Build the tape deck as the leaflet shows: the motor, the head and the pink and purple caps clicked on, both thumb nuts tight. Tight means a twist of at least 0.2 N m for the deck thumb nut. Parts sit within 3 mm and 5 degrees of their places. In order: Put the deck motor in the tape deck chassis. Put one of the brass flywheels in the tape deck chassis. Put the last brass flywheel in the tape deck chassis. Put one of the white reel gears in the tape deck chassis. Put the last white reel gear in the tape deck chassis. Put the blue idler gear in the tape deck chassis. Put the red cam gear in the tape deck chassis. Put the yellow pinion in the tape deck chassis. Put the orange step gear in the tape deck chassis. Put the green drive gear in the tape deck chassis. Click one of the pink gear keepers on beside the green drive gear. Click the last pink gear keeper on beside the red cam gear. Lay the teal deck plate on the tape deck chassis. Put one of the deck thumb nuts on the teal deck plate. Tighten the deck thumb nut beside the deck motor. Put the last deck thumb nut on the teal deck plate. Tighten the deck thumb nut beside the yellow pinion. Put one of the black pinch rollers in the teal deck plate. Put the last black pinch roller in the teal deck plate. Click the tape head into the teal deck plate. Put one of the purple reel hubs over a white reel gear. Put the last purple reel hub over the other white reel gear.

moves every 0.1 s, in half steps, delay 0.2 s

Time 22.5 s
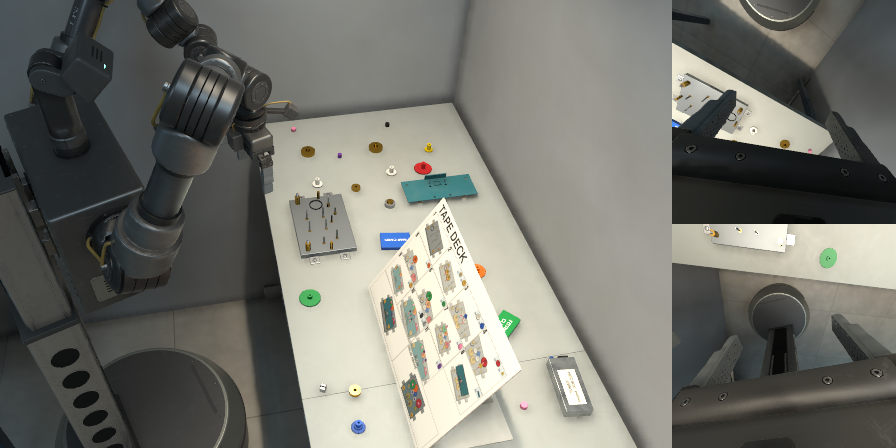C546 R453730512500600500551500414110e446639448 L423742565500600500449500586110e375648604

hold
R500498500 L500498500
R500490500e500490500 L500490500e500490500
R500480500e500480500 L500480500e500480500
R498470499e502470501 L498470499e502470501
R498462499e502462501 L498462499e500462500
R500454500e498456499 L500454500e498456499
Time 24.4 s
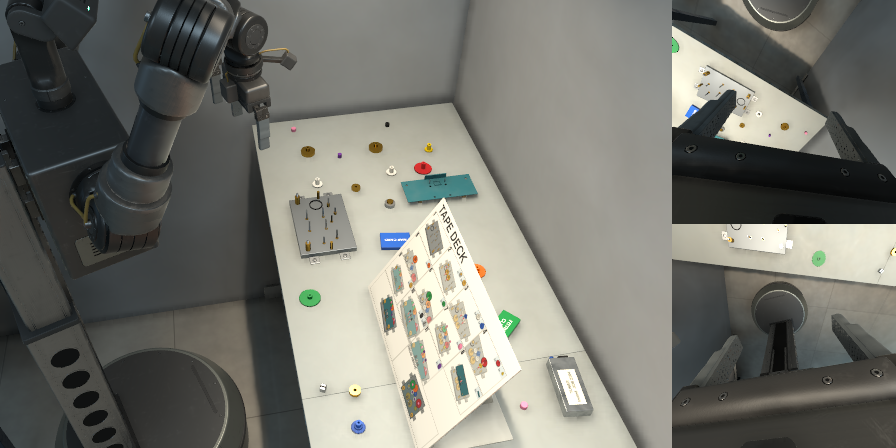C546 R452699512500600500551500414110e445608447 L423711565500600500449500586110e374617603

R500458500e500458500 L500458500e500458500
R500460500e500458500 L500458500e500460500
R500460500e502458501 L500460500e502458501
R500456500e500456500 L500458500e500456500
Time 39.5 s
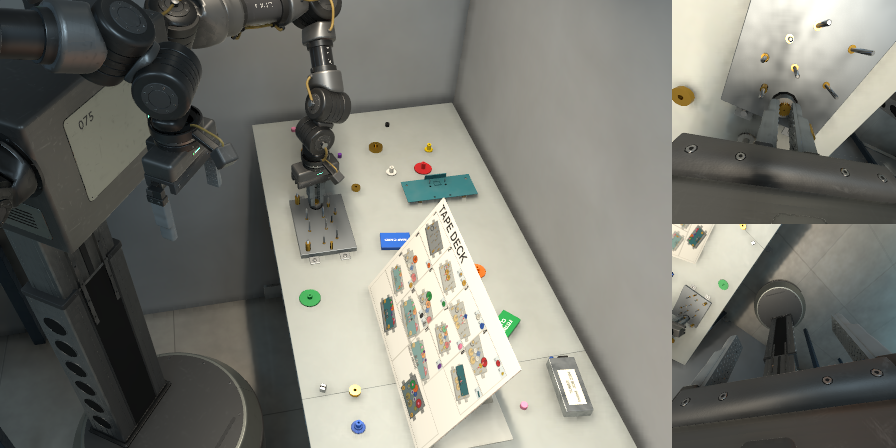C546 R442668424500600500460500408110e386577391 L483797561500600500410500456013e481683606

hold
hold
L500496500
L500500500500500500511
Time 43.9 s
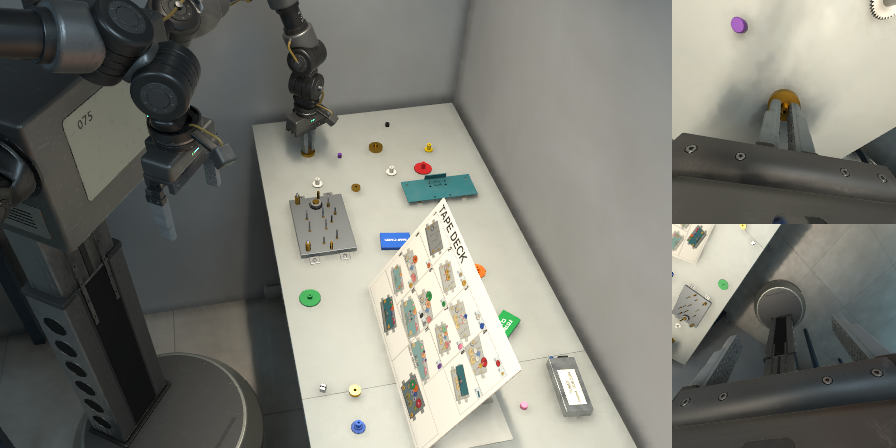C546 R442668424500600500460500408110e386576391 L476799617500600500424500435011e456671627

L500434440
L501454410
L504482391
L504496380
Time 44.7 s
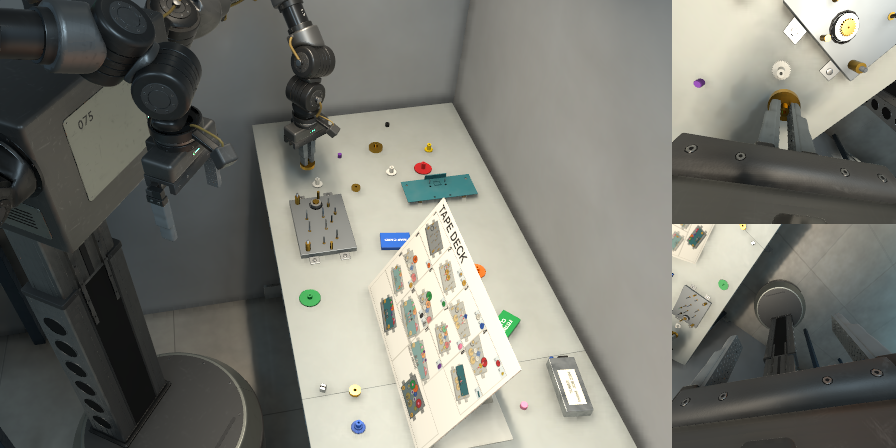C546 R442668423500600500460500408110e386576391 L477786584500600500424500435011e459670626

L503496382e585540425
L504496395
L502496412
L500498440
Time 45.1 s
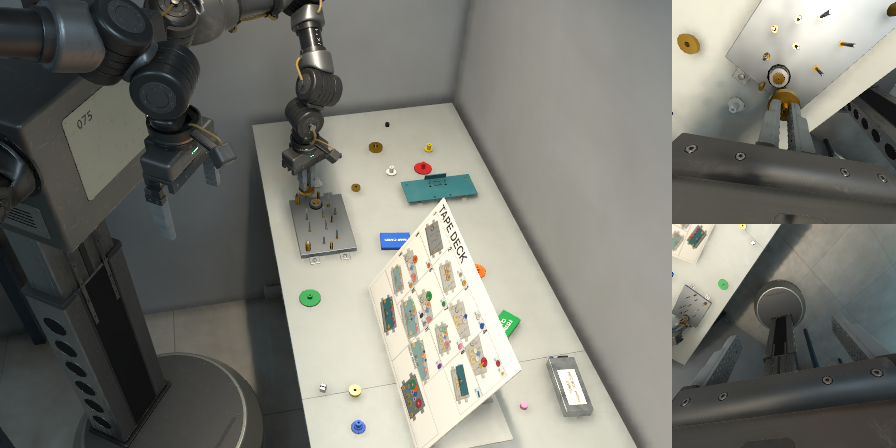C546 R442668423500600500460500408110e386576391 L477786557501600500424500435011e479681609

L499498464
L498498486
hold
L500500500
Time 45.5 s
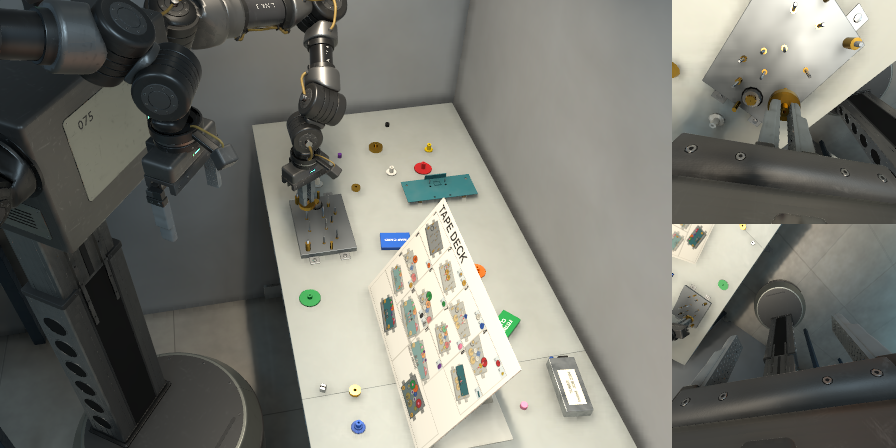C546 R442668423500600500460500408110e386576391 L477785549500600500424500434011e485684602

hold
hold
hold
L498502499
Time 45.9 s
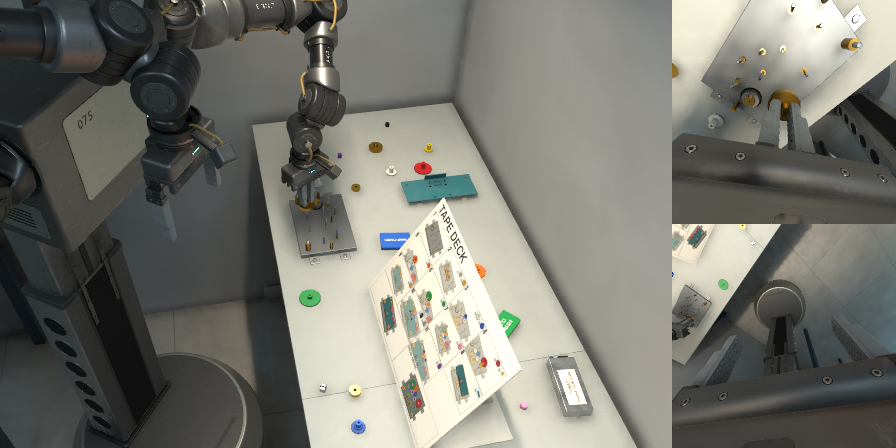C546 R442668423500600500460500408110e386576391 L477785548500600500424500434011e485684601

L497506501
L497508501
L500510500
L500510500
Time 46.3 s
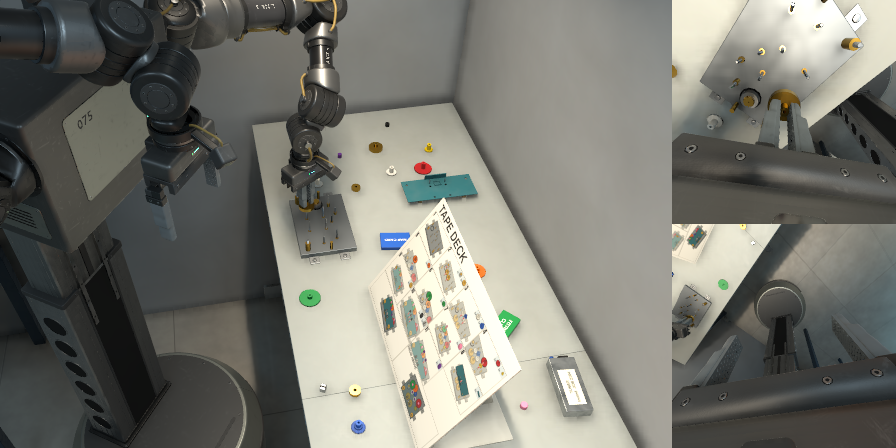C546 R442668423500600500460500408110e386576391 L477786549500600500424500435011e485684601

L500510500
L500508500
hold
L500502500
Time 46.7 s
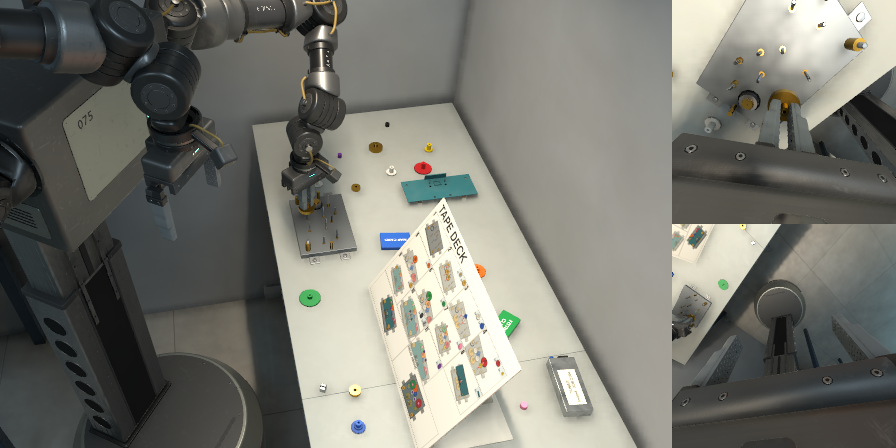C546 R442668423500600500460500408110e386576391 L477789548500600500424500434011e485685601

hold
hold
L500516500
L500528500
L500536500
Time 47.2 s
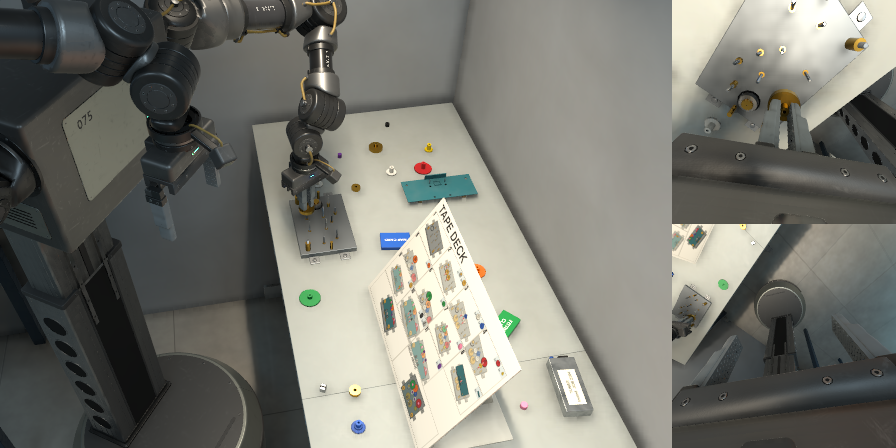C546 R442668423500600500460500408110e386576391 L477790548500600500424500435011e485686600

L500536500
L500530500
L500522500
hold
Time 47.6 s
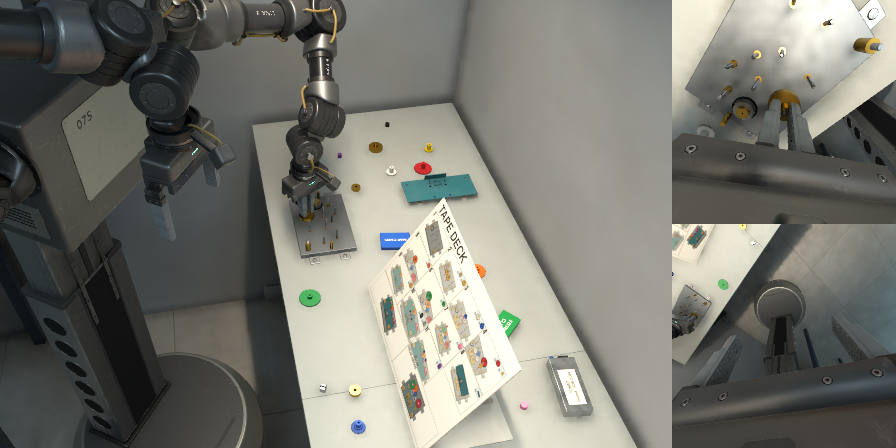C546 R442668423500600500460500408110e386576391 L477796548500600500424500435011e485690599

L500506500500500500510
hold
hold
hold
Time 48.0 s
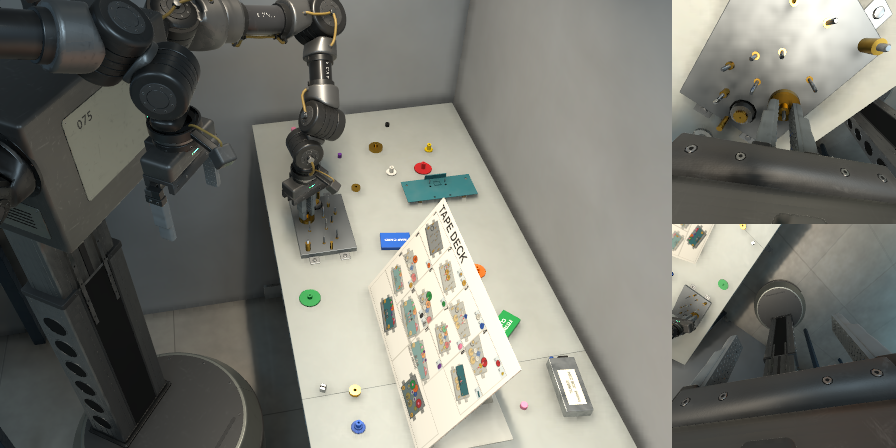C546 R442668423500600500460500408110e386576391 L477797548500600500424500435021e485690599

hold
L498498499
hold
hold
hold
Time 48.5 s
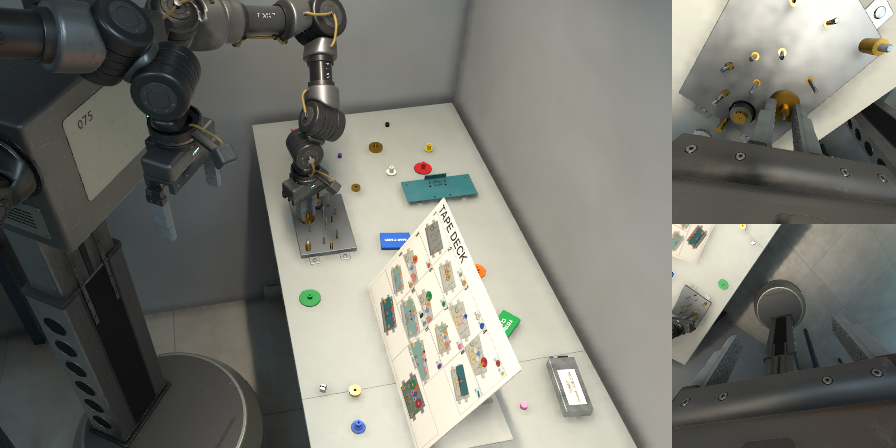C546 R442668423500600500460500408110e386576391 L477797548500600500424500435021e485690599

L500474500
L503446504500500500503e505462513
L518430527500498500500
L534434554
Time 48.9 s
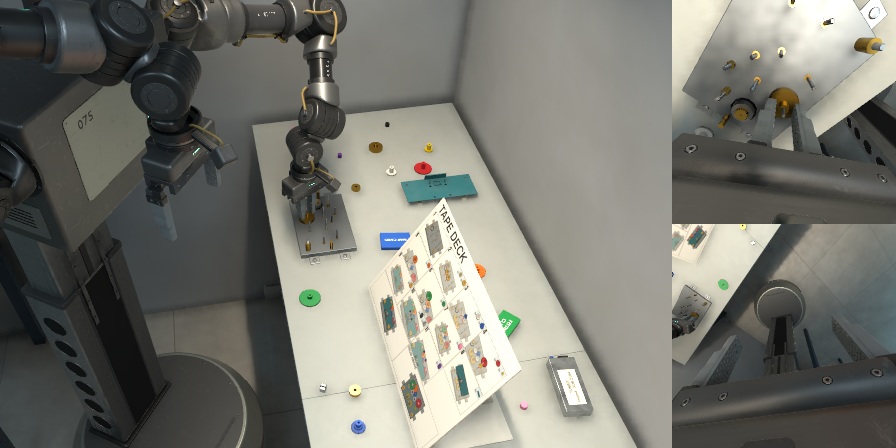C546 R442668423500600500460500408110e386576391 L477794548500600500424500435021e485690599

L550464581500498500500
L559498599500496500500
L566516607
L568516608500496500500
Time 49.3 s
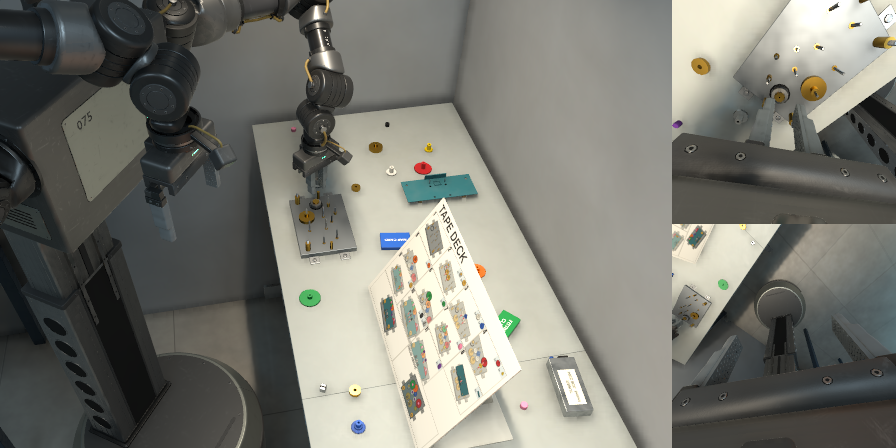C546 R442668423500600500460500408110e386576391 L487784564500600500426500433024e476677612

L568514608
L567514605500496500500
L567514605
L567514605
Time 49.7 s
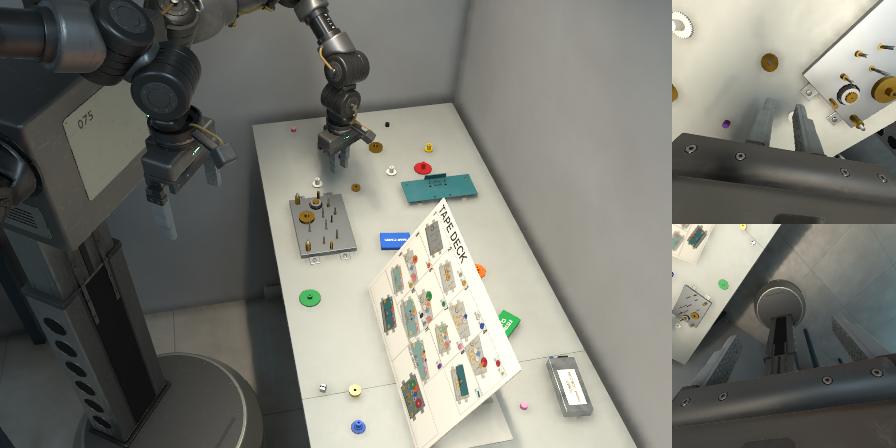C546 R442668423500600500460500408110e386576391 L501787587500600499427499431024e470674618

L568516608503496499500
L567516605e526516477
L561512596500496500500e532518471
L554508581
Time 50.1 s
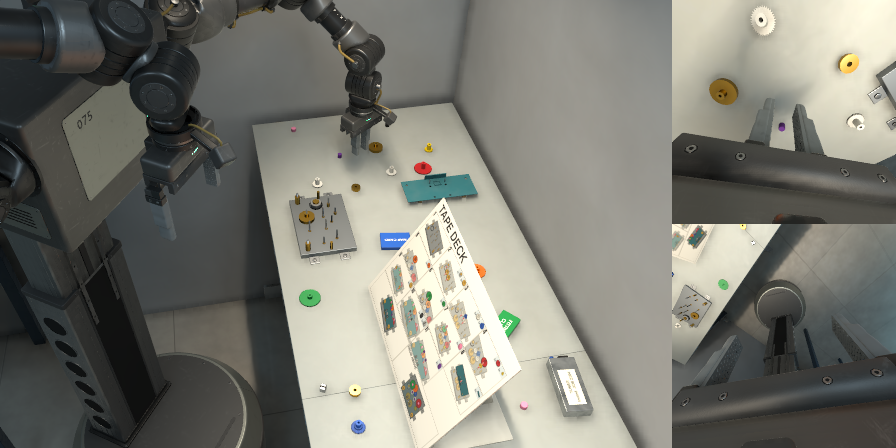C546 R442668424500600500460500408110e386576391 L515791609499600500429499430024e473677615

L537506558501498498500
L521504535
L509502518
hold
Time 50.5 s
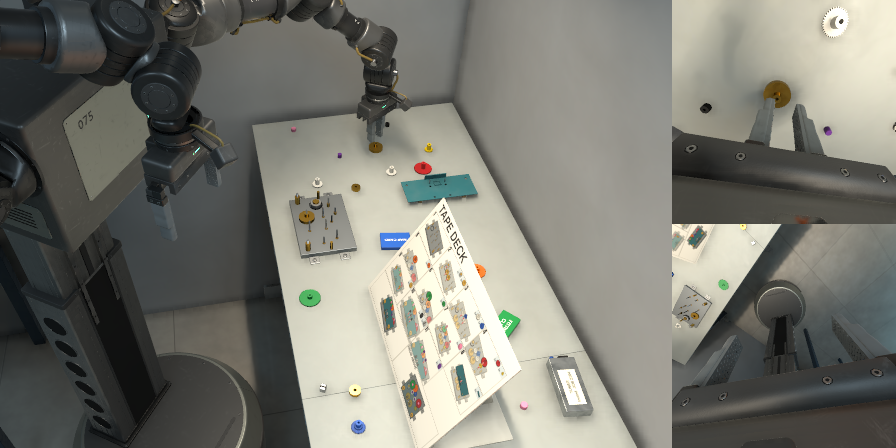C546 R442668423500600500460500408110e386576391 L524792621500600499430499429024e477680611

L500500500
hold
hold
hold
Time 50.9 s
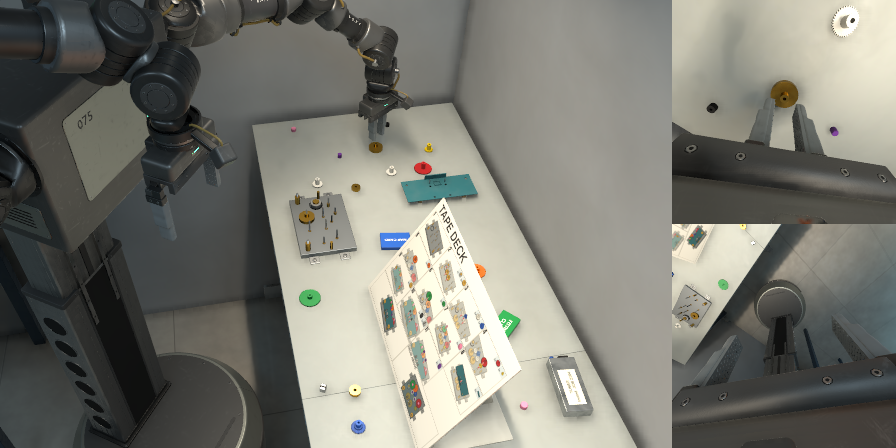C546 R442668424500600500460500408110e386576391 L524792623500600499430500429024e478681609

L500522500
L499544497
L499546497
L501530498
L500514500
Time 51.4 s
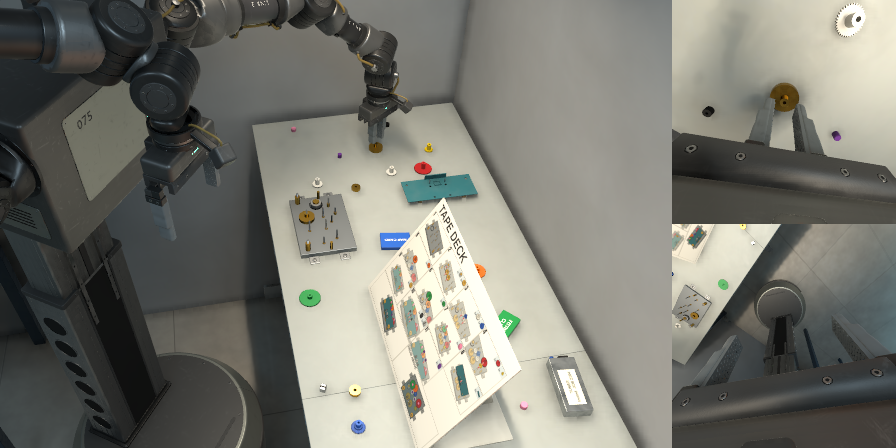C546 R442668423500600500460500408110e386576391 L524797623500600499430500429024e479685607

hold
hold
L500498500500500500476
hold
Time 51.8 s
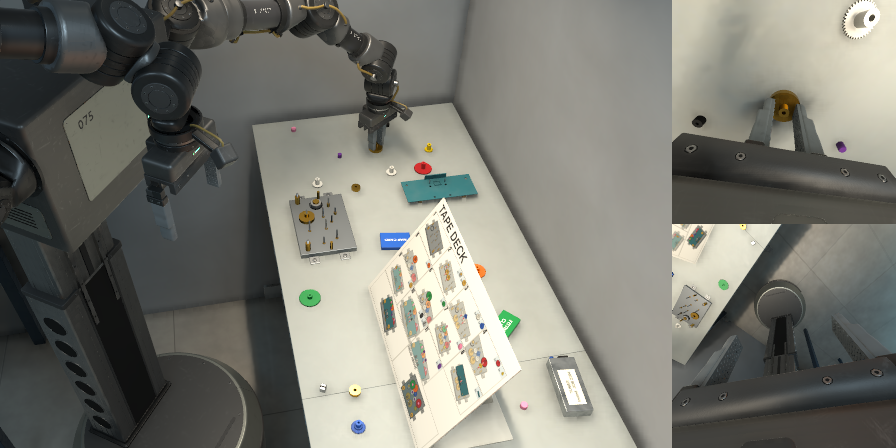C546 R442668423500600500460500408110e386576391 L524801622500600499430500429024e480688605

hold
hold
hold
hold
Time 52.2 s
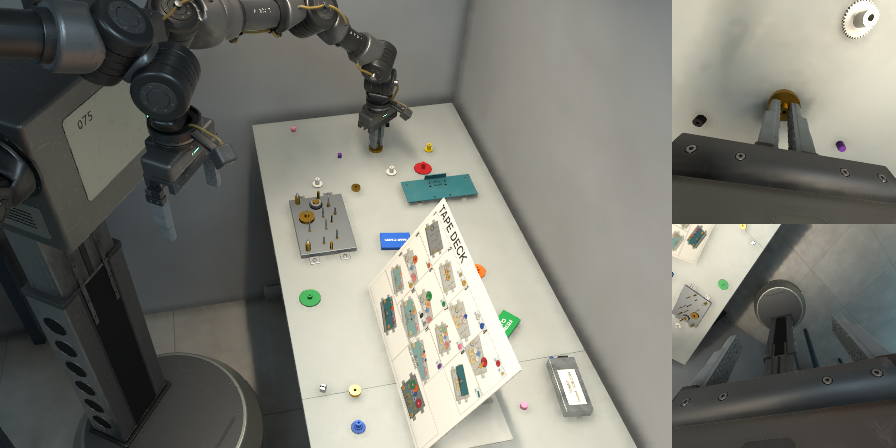C546 R442668423500600500460500408110e386576391 L524801622500600499430500429011e480688605

L500476500
L498450495
L486434473
L469434445
L455456418
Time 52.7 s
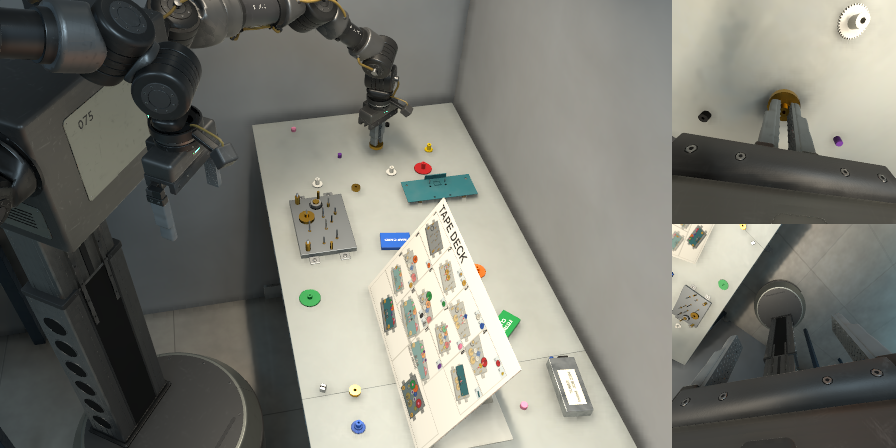C546 R442668424500600500460500408110e386576391 L524794622500600500430500429011e477681610

L446480401
L444496391
L445498392
L444498391499498502500
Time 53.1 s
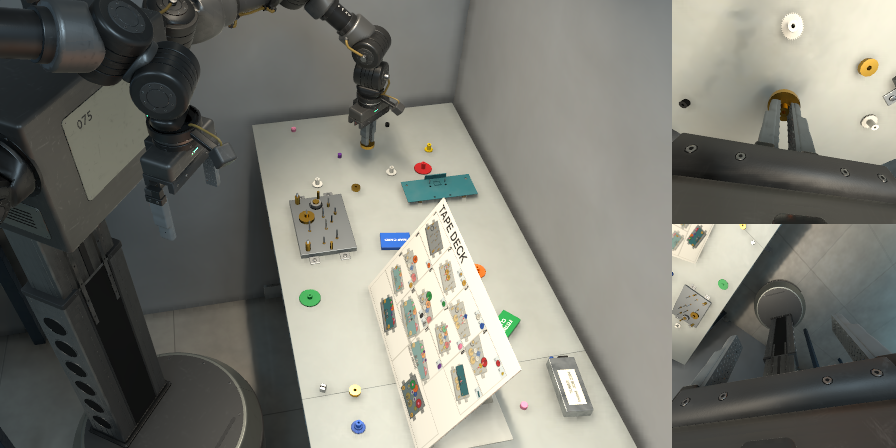C546 R441668424500600500460500408110e386576391 L516787607501600500430500429011e472675616

L443498393e514502489
L443498393e526506477
L443496393500500500500
L443496393
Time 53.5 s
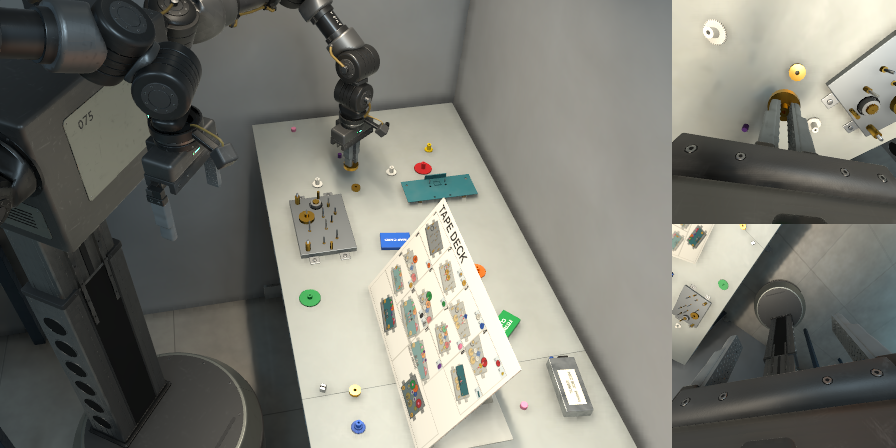C546 R442668424500600500460500408110e386576391 L504787585500600500430500428011e472675616

L445498394
L445498394
L446498396
L450498405
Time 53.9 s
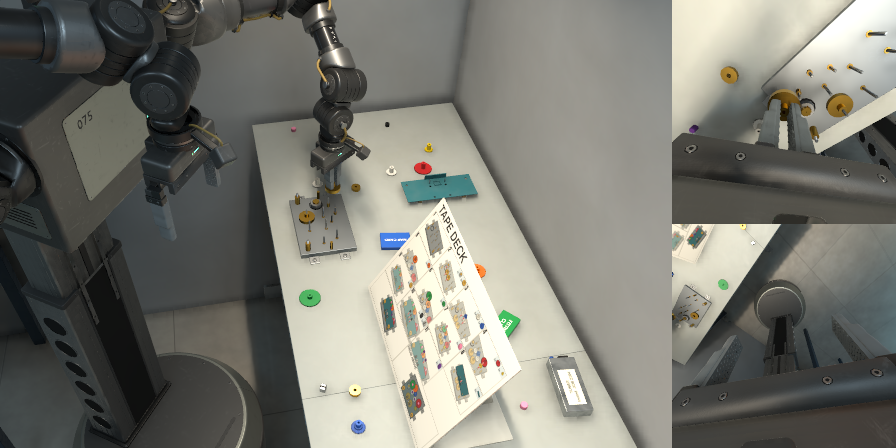C546 R442668423500600500460500408110e386576391 L491786559500600500430500428011e482680606

L457498419e546524431
L471498446
L482498467
L492498485
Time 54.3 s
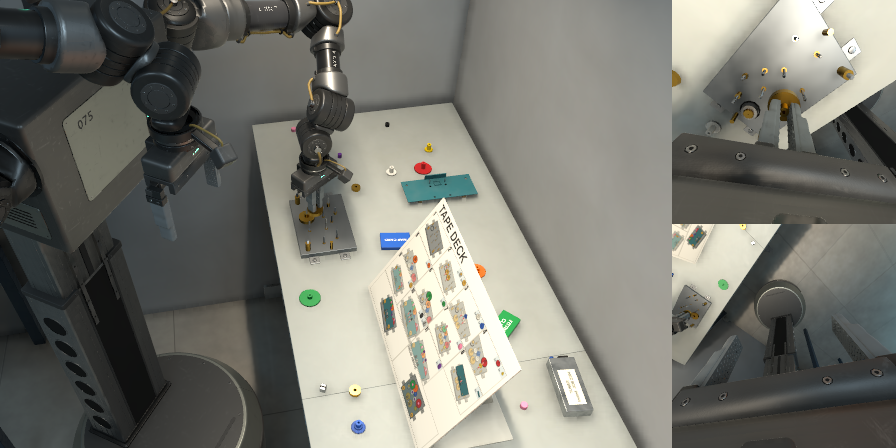C546 R442668423500600500460500408110e386576391 L481786541500600500430500428011e491686593

hold
hold
hold
L500502500
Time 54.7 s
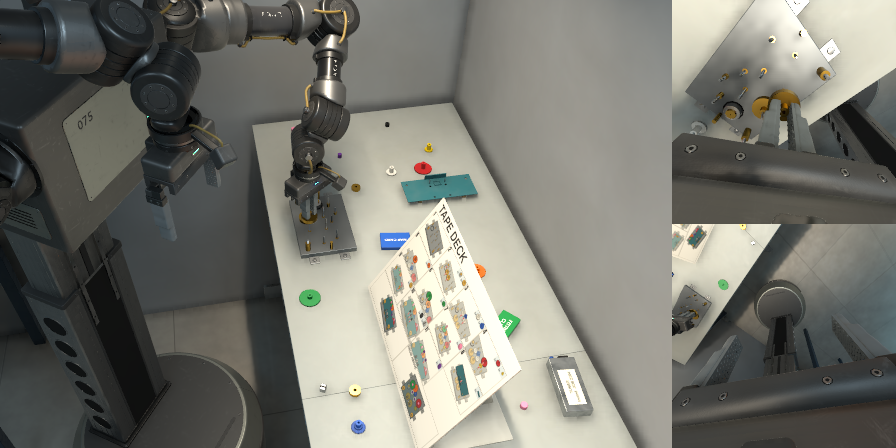C546 R442668424500600500460500408110e386576391 L479785538500600500430500428011e492686591

L500506500
L499510502
L499510502
L498510499
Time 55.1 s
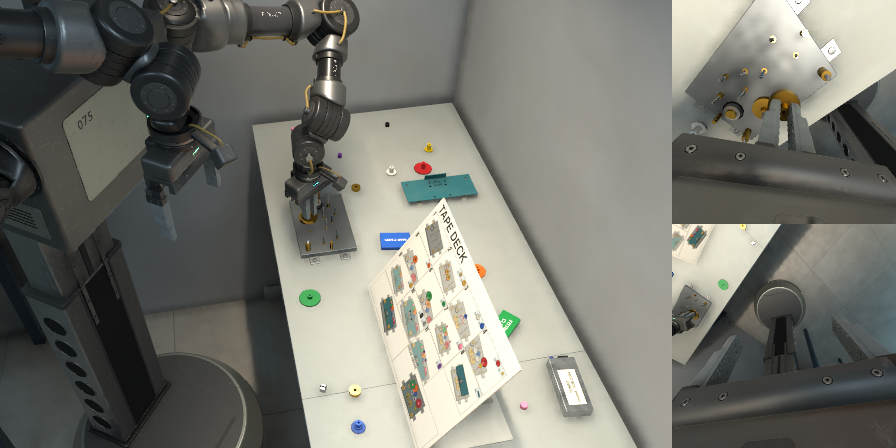C546 R442668423500600500460500408110e386576391 L479786538500600500431500428011e492687591

L498508499
L500506500
L500506500
L500504500
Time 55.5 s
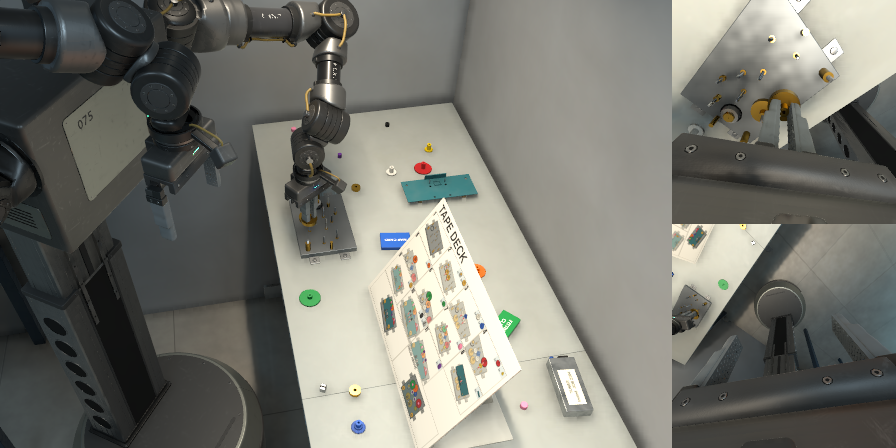C546 R442668424500600500460500408110e386576391 L479788538500600500430500428011e491688590

hold
hold
L500514500
L500528500
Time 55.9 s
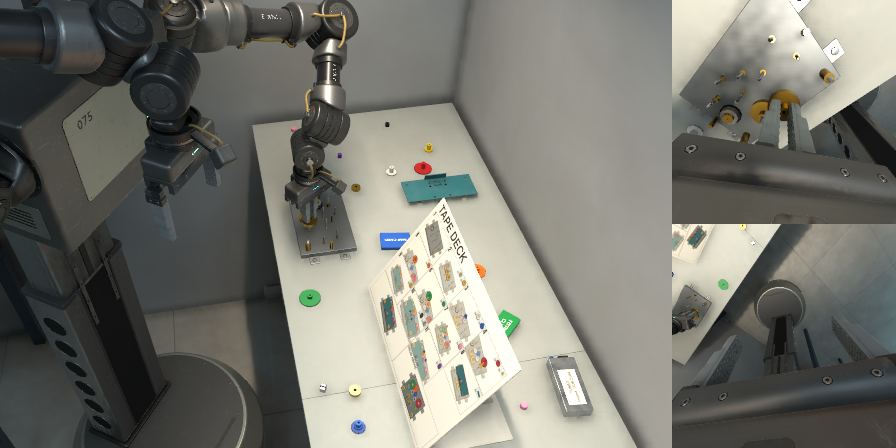C546 R442668423500600500460500408110e386576391 L479789538500600500431500428011e491688590

L500536500
L500536500
L500530500
L500522500
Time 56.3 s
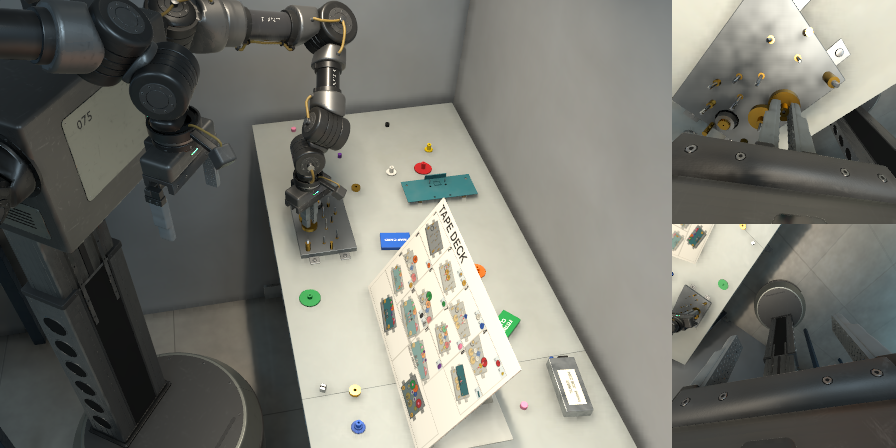C546 R442668423500600500460500408110e386576391 L479794538500600500431500428011e491691590

hold
L500506500500500500510
L500504500500500500509
hold
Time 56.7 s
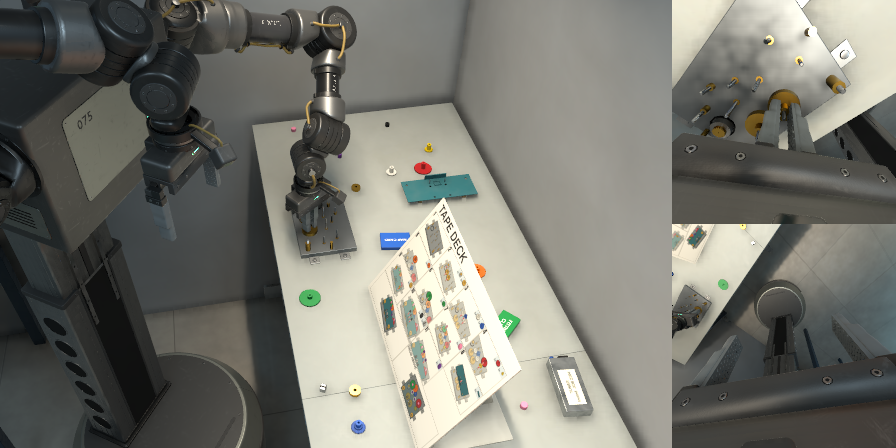C546 R442668423500600500460500408110e386576391 L479797538500600500431500428011e490693589

hold
hold
hold
L499472502
L499446506500500500504
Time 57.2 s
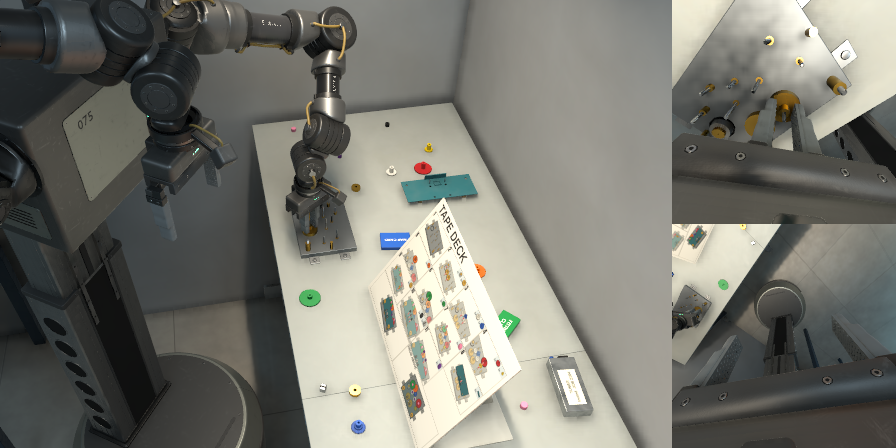C546 R442668423500600500460500408110e386576391 L479797538500600500431500428020e490693589

L503440530500508500500
L504456562500516500500
L503482595500518500500
L504506617500518500500
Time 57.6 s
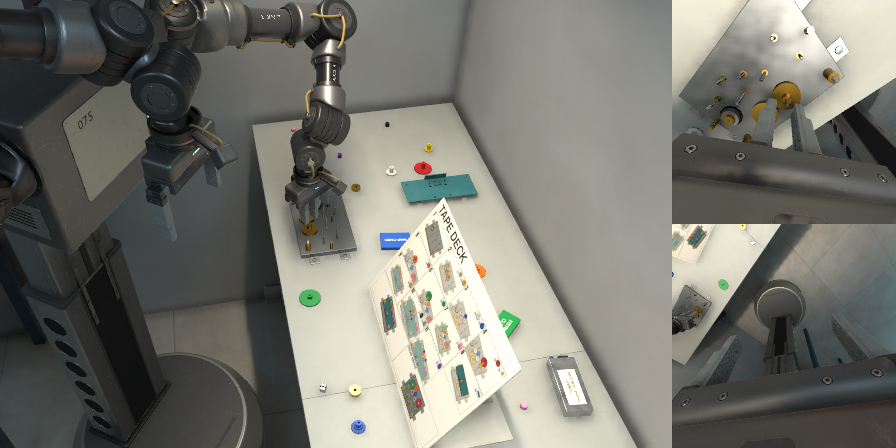C546 R442668423500600500460500408110e386576391 L480788542500600500428500431024e488686597

L502512625500512500500
L505508624500504500500
L508512613500492500500
L513518593500482500500
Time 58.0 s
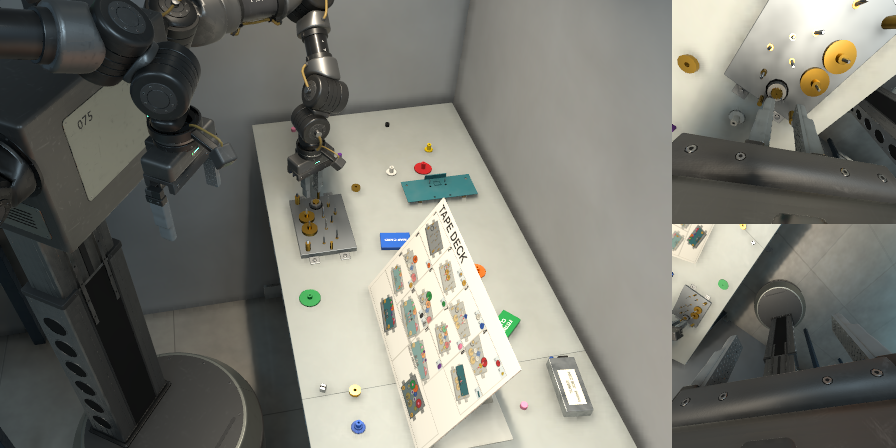C546 R442668424500600500460500408110e386576391 L481788566500600500421500439024e472678616

L512520563500480500500
L509516537500484500500
L506508516
hold
